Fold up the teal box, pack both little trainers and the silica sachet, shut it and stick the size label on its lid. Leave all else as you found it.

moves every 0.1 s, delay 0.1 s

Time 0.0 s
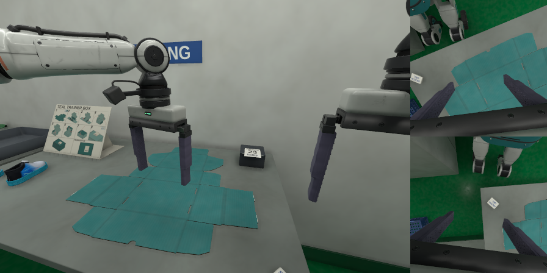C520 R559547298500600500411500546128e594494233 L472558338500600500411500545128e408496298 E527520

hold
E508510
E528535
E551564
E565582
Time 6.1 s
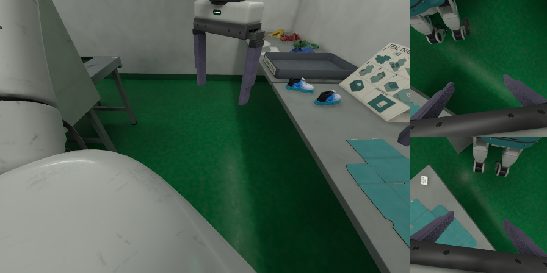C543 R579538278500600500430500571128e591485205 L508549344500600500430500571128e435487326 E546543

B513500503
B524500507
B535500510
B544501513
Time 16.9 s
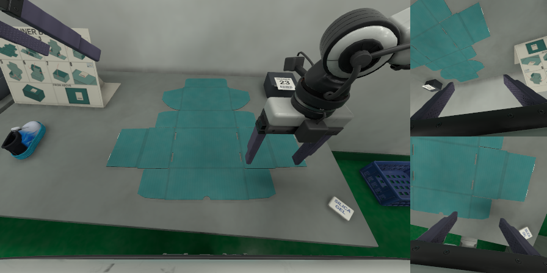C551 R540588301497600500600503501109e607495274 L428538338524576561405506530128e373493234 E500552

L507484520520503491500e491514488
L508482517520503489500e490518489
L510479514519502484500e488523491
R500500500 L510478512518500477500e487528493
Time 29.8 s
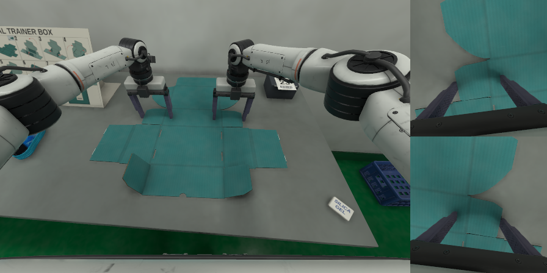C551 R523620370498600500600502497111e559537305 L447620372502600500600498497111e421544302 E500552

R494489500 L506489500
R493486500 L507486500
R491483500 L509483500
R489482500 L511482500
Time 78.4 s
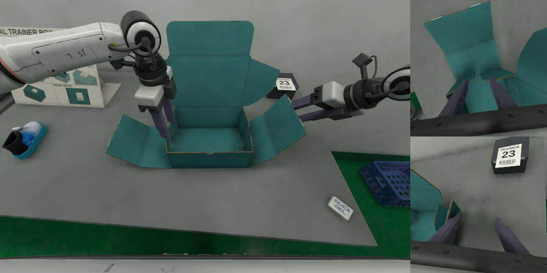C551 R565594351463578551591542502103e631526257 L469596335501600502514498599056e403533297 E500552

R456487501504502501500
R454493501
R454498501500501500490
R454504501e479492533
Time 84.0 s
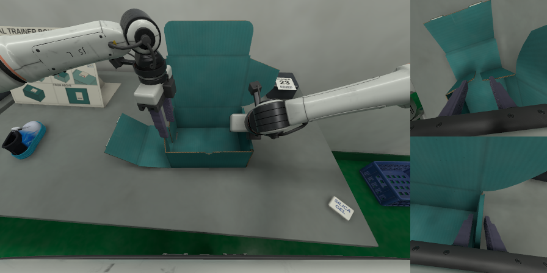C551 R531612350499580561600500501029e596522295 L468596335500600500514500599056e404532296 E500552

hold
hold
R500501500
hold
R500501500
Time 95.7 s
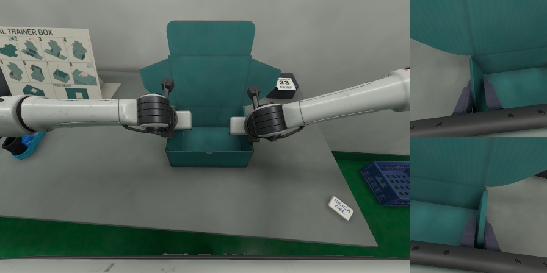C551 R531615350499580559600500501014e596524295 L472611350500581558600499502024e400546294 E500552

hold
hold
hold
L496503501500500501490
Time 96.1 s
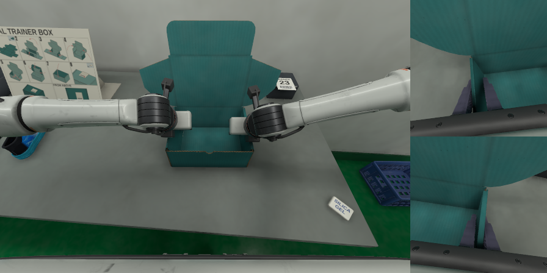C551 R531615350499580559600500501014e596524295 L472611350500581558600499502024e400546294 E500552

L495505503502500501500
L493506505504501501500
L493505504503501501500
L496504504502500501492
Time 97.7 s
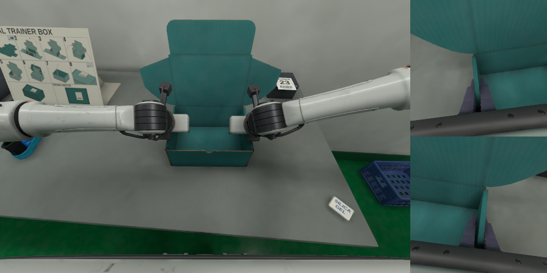C551 R532615350500581558600500500014e596524295 L471612350500579562600500500008e398547292 E500552

hold
hold
R500498501502500500507 L500501501500500500510
R501494501503500500515 L499501501500500500520
R502492502503500500500 L499501501500499500500
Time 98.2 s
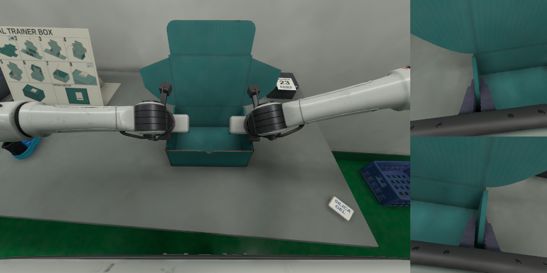C551 R532615350500581559600500500014e596524295 L471612350500579562600500500008e398547292 E500552

R502492502503500500500 L498500501
R501495501
hold
hold
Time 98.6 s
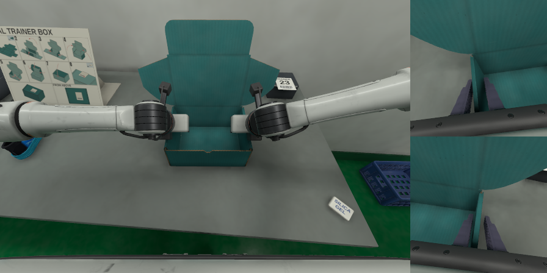C551 R532612350500578562600500501029e597523294 L470612350500579562600500500028e398547292 E500552

hold
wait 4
L499499500
hold
hold
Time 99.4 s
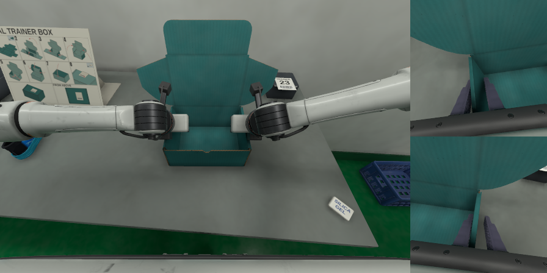C551 R532612351500578562600500501029e597523294 L470612350500579562600500500028e398547292 E500552

hold
R496500502 L496501501500500500486
R492500504 L493502502500499500481
L494502502
L497501501
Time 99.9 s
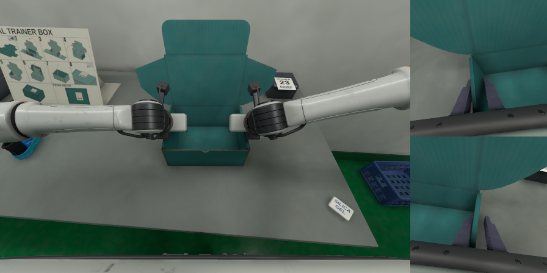C551 R531612351500578562600500500029e595524295 L469612351500579562600500501028e397547291 E500552

hold
hold
hold
L501501500500500500497
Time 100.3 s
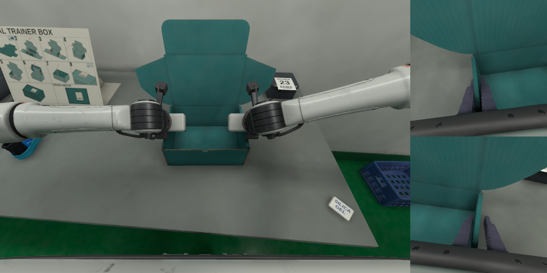C551 R530612352500578562600500500029e595524295 L468612351499579562600500501011e397547291 E500552

L501504500
L500508500
L500515500
L500521500
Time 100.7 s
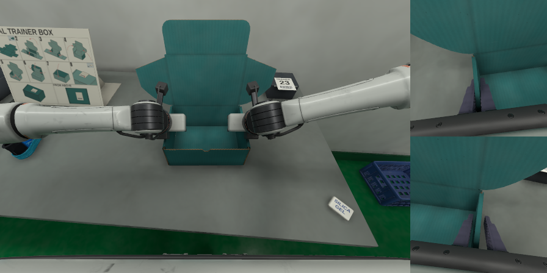C551 R530612352500578562600500501029e595524296 L468612352499578562600500501009e397548291 E500552

L500524499
R499502502 L500527499
L500527499
L500524500500501500500
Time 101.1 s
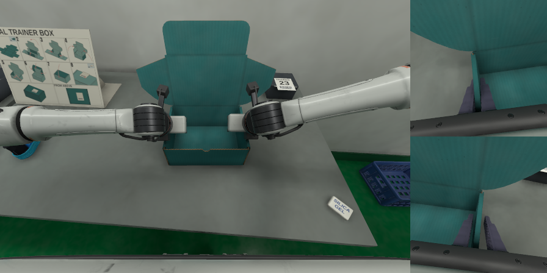C551 R530612352500578562600500500029e595524296 L468615352499579561600500502010e397549292 E500552

L500523502
L500522503504500500504
hold
hold
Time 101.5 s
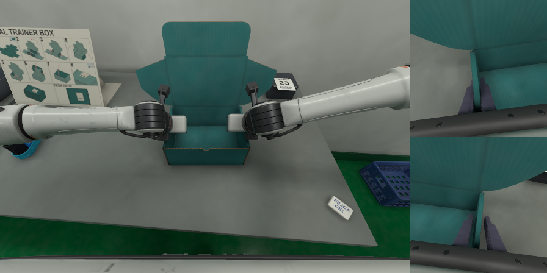C551 R530612352500578563600500500029e595524296 L468616351499581558600500501009e398549292 E500552

hold
hold
L498518505507499501500
L498517505507499501507
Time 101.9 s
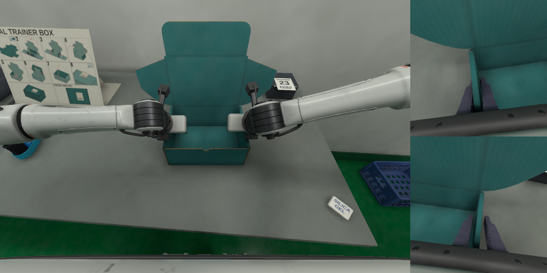C551 R530612352500578562600500501029e595524296 L469617351501583556600499500014e397549292 E500552

L498509505e500505499
L497499506508499502507
L497490506
L498484505
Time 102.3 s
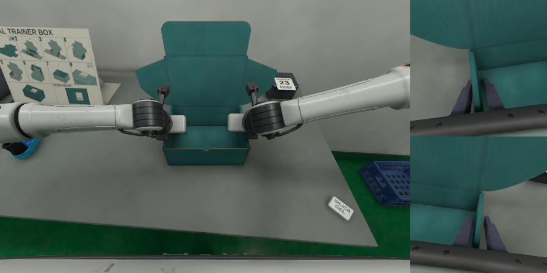C551 R530612352500578562600500501029e595524296 L469616350501583557600499500028e397548291 E500552

L499487502
hold
hold
hold
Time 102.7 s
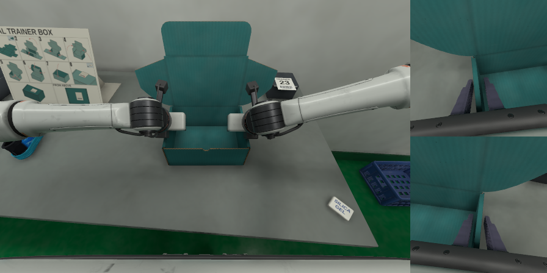C551 R530612352500578562600500501029e595524295 L468612351500579561600500500028e397547291 E500552

R500499501 L499497501
R499496502500499500500 L498491501500499500500
R498493501 L498473490498499499500
R499491498 L499456477497500499503e493474498
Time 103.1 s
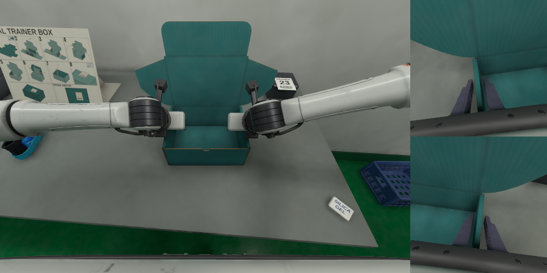C551 R530611352499578562600500501029e595523295 L468610351499579561600500501028e396546291 E500552

R499482492499500500500e502485496 L491454474496499500500
R499473485498500500500 L479463478495498501513
R499469483497500500500 L460478486494497500500
R501470482497500500500 L444491493493496500517
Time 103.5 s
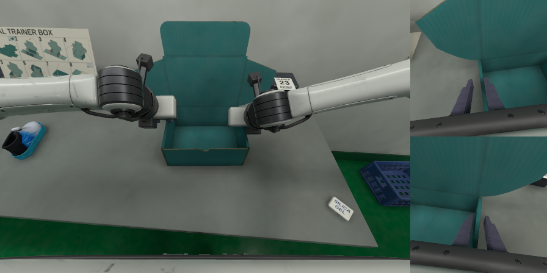C551 R529603349499579561600500501029e596518293 L463592342499582557600500503034e391536288 E500552

R504473481496500500500 L437498497493496500500
R509479479495500499509e511483486 L436500497494496500510
R515485477493500499500e515486483 L435499497494495500500
R520490475492500500516e521492480 L435499497494495499508
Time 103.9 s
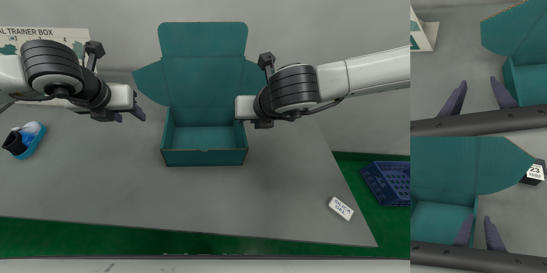C551 R532590339499583556600500502030e603509286 L434589339496588548600500509061e371534265 E500552

R524493475491501500500 L436499497494495499500
R526494474490501500506 L436499497494495500508
R526494473490500500500 L436499498493495500500
R526495473490500500506 L436499497493495500508
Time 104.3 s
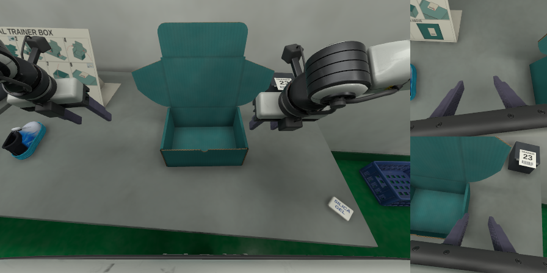C551 R541588329499589545600500501051e612508278 L409589338495591540599499516077e365534253 E500552

R526495474490500499500 L436499497494496500500
R526494474490500499504 L436499497494496499500
R526494473490501500500 L436499497494495499500
R526494473490501500500 L436498498495495500500
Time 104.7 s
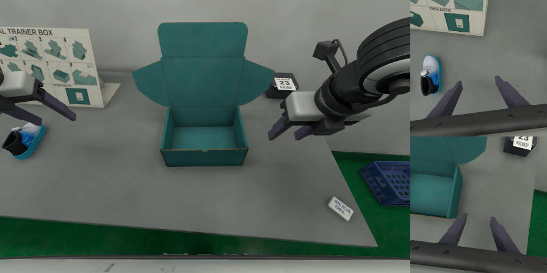C551 R553585317499595532600500501061e622511267 L381589336494595530598499522085e363534245 E500552

R526494473490500499500 L436498497494495500500
R526494473490500499500 L437498497494495499500
R525494474491500499500 L438498498495496499500
R524494476491500500500 L442498499495496500500
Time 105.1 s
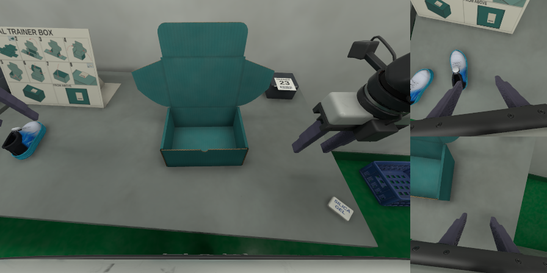C551 R566582304499599517600501501061e631518252 L350588334495598520595499530085e364534248 E500552

R515496485 L463499499e507492517
R506499495497501499500e500497497 L487500500499499501500
L498499501
hold
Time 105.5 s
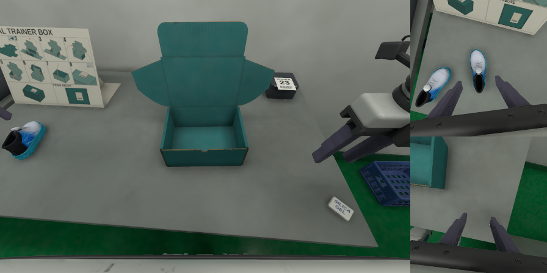C551 R571580299500600509600500501061e632518249 L337587334495599516595499533085e365532253 E500552

R500501500500500500500 L501502501
R500501500 L500517501500503501500
L499535502500506501500
L500544502500506501500
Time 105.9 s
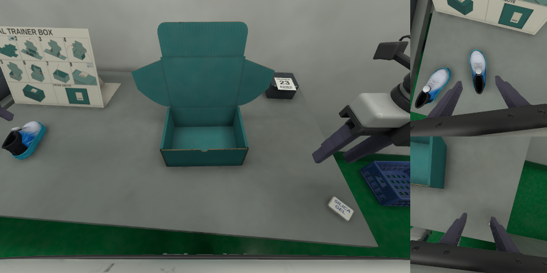C551 R571580299500600509600500501061e632519249 L336592334495599516595500530085e365534253 E500552

L500544501500503501494
L500534500
L500523501
L500512500
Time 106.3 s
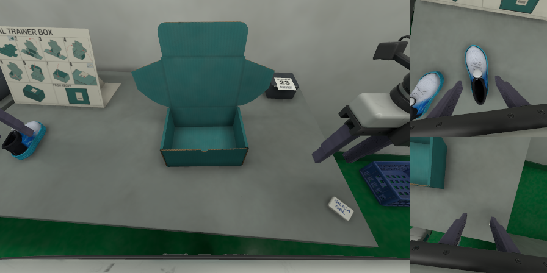C551 R571580299500600509600500501061e632519249 L337608334494599516597501526085e365537253 E500552

hold
L500500500500501500494
hold
L501500500500500500494
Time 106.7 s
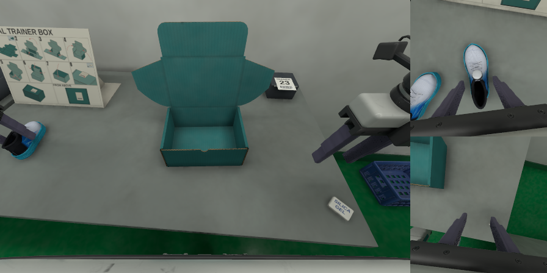C551 R571580299500600509600500501061e632519249 L336611334494598516597501525073e366538253 E500552

hold
L500500500500500500494
hold
L500500500500500500494
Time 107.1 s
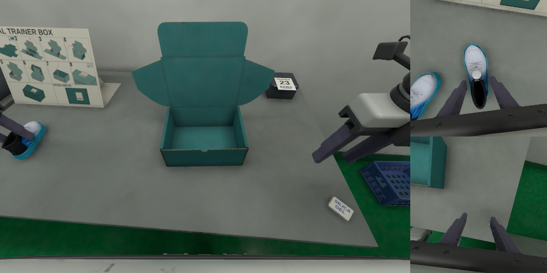C551 R571580299500600509600500501061e632519249 L337611334494598517597501525061e366538253 E500552

hold
L500500500500500500494
hold
L500500500500500500494
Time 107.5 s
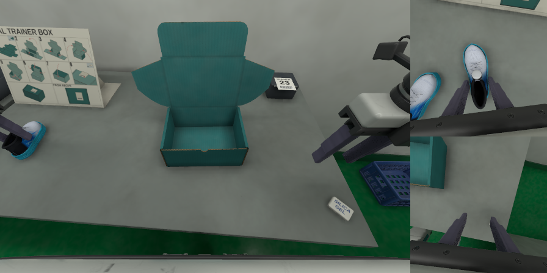C551 R571580299500600509600500501061e632519249 L337611334495598517597501525049e366538253 E500552

hold
L500500500500500500494
hold
L500500500500500500494
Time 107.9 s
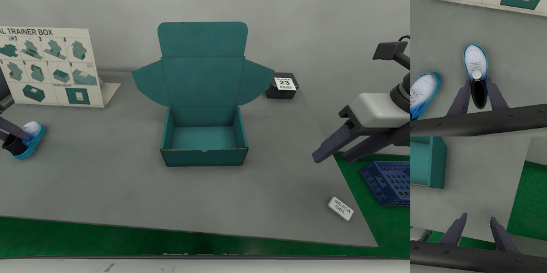C551 R571580299500600509600500501061e632519249 L337611334495598516597501525038e366538253 E500552

hold
L500500500500500500494
hold
hold
L500473500
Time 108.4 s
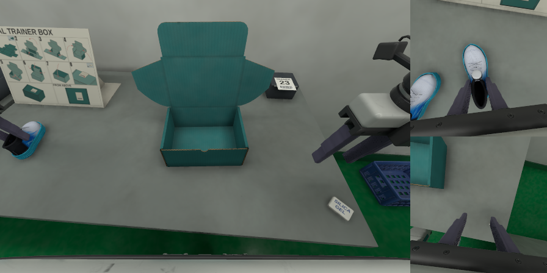C551 R571580299500600509600500501061e632519249 L337611334495598517597501525036e365538253 E500552

L500446500
L503436500500501500500
L508443501500504501500
L521458502500512502500
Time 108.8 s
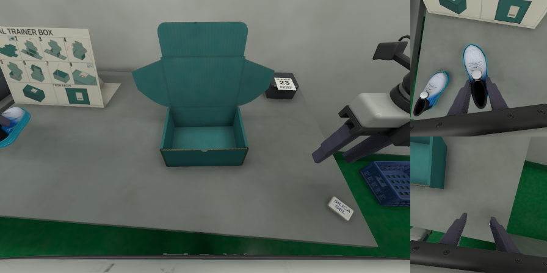C551 R571580299500600509600500501061e632519249 L338589334495598517597501524036e365534253 E500552

L536473503500519503500
L550486504500526504500
L560495505500532504500
L563500505501534504500e500498499
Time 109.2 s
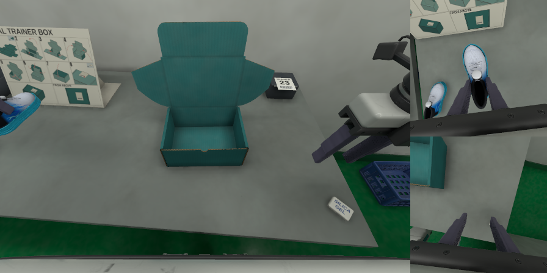C551 R571580299500600509600500501061e632518249 L355579336495598519599507492036e365531251 E500552

L564500505502534504500
L565499505502534504500
L566500506502534503500
L565500506503534503500
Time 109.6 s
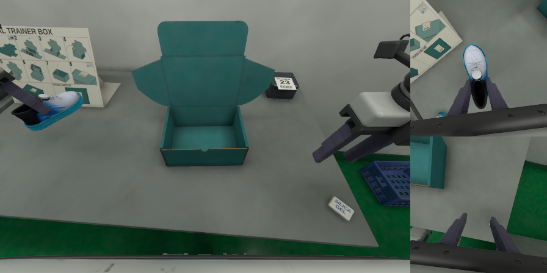C551 R571580299500600509600500501061e632518249 L383578339498597523581515444036e365531252 E500552

L565499505504534503500
L565498505504534502500
L565499505504534502500e510497521
L565499505504532501500e513494524
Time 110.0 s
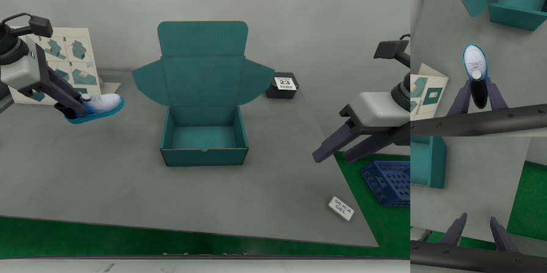C551 R571580299500600509600500501061e632518249 L412578341507596527542522412036e368531259 E500552

R500500500 L565499505504528501500
L565499505504521500500
L565499504503515500500
L564498504501508500500
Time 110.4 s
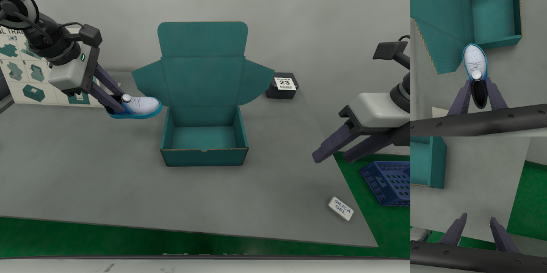C551 R571580299500600509600500501061e632518249 L440578343515595529506528404036e375529271 E500552

L563498505500503499500
L563499505e538491533
L563499504e542491531
L563498504501500500500
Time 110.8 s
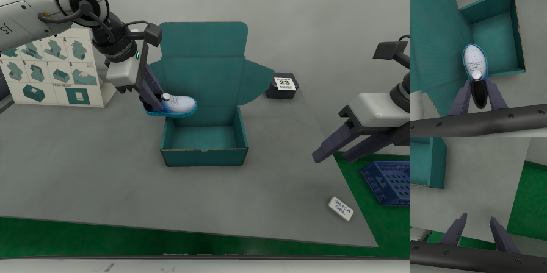C551 R571580299500600509600500501061e632518249 L468578345517595528501528404036e391527287 E500552

L558499504
L536499503
hold
hold
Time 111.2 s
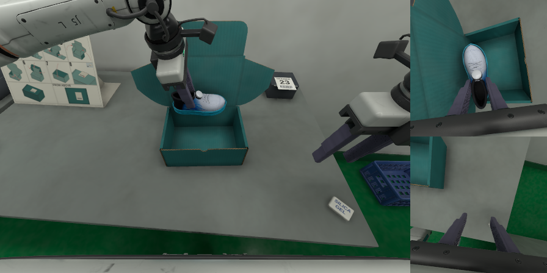C551 R571580299500600509600500501061e632518249 L488577347517594528501528404036e409524298 E500552

L498500500
L499503499
L496518498
L492534496499500500500
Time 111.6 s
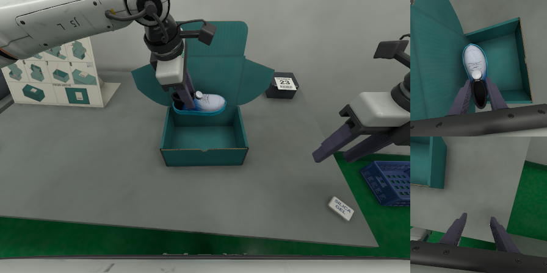C551 R571580299500600509600500501061e632518249 L487580347517594528501529404036e407526297 E500552

L494541497
L497541499
L500540500
L500538500
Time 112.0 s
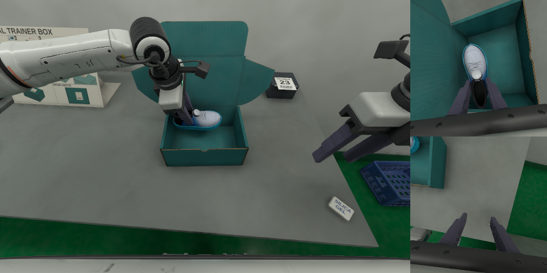C551 R571580299500600509600500501061e632518249 L485596346517595527501528404036e405533297 E500552

L500529500
L500520500500500500526
L500509500
L500503499
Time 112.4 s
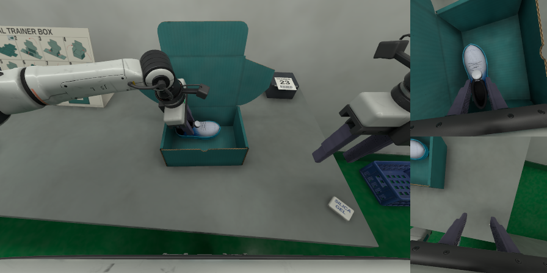C551 R571580299500600509600500501061e632518249 L485608346517595527501527404036e406540297 E500552

hold
hold
hold
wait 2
L500486500
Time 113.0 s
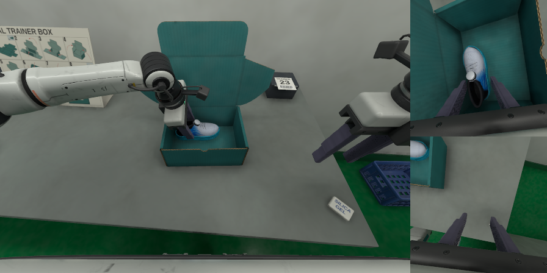C551 R571580299500600509600500501061e632518249 L485608346517595527501528404062e405540297 E500552

L500470500
L497457500500499500500
L491454499500498500503
L473466496500496500500e480482489
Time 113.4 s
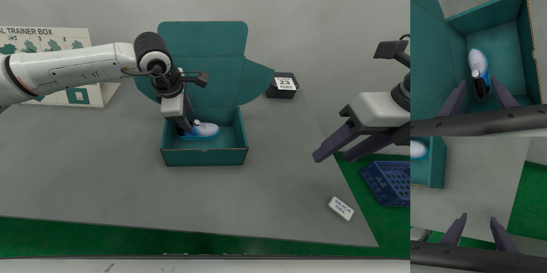C551 R571580299500600509600500501061e632518249 L484594346517595528502528404062e404532296 E500552

L453484492500492500505e465488479
L441495490500490501500e456497471
L438499490500489501503e457501467
L438500490500489501500
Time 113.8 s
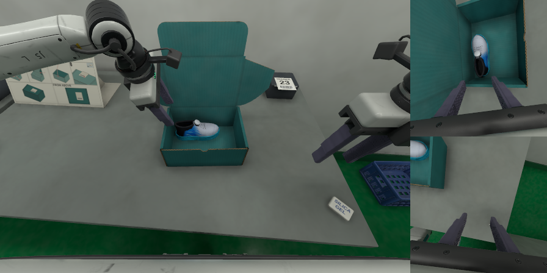C551 R571580299500600509600500501061e632519249 L464587342513594530514528405070e387530284 E500552

L437500490500489501500
L437500490500489501500
L437500490500489501505
L437500489500489501500
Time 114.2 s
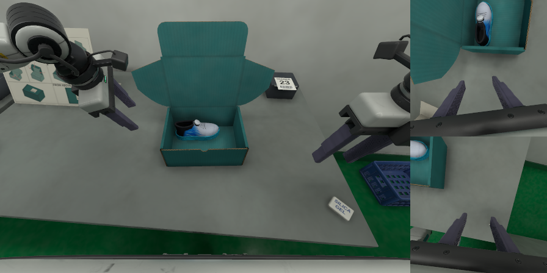C551 R571580299500600509600500501061e632519249 L440587338508594532527529408070e375531271 E500552

L437500489500489501500
L437500490500489501500
L437500490500489501504
L437500489500489501500
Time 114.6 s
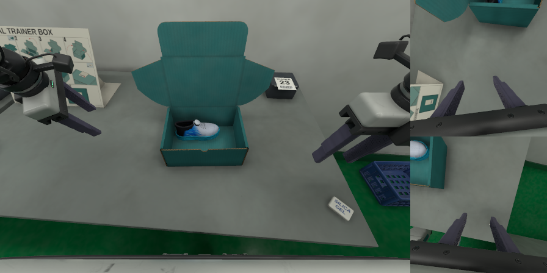C551 R571580299500600509600500501061e632519249 L412587333502594534542530414075e365533252 E500552

L437500489500489501503
L436500490500489501500
L437500489500489501500
L437500489500489501500
